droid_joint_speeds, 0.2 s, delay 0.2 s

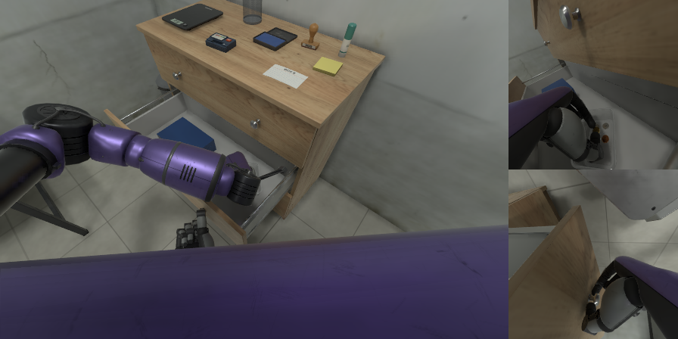R joints 27 -1 -94 93 123 84 100, 502 181 482, 96 5 29, 26 26 -93, 10, tips 29 57 195, 30 109 197, 11 79 109, -17 75 98, -39 73 89. L joints 85 13 -114 111 24 -93 144, 657 -11 439, 17 -21 -96, -89 -46 -5, 2, tips 29 -62 196, 31 -102 198, 11 -78 110, -18 -76 98, -39 -73 89. Torso joints 210. Camera 187 -5 1227, 55 -4 -84, -7 -100 0

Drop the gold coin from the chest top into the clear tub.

[0.00, 0.00, 0.00, 0.00, 0.00, 0.00, 0.00, 1.00, 0.000, 0.000, 0.000, 0.000, 0.000, 0.000, 0.000, 0.000, 0.000, 0.000, 0.000, 0.000, 0.000, 0.000, 0.000, -0.01, 0.00, 0.00, -0.01, -0.01, 0.00, 0.00, 1.00, 0.000, 0.000, 0.000, 0.000, 0.000, 0.000, 0.000, 0.000, 0.000, 0.000, 0.000, 0.000, 0.000, 0.000, 0.000, 0.000]
